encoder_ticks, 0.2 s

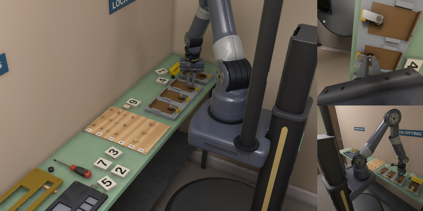R joints 43 44 107 0 30 -160, 326 -253 42, -1 0 -100, 89 45 -1, 12. Torso joints 473. Base. Camera -260 1253 1008, 37 -74 -57, -89 -46 2
2541,2544,3265,2043,2388,229,12,473,0,0,2048

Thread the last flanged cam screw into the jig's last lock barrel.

2543,2545,3265,2043,2388,228,12,473,0,0,2048
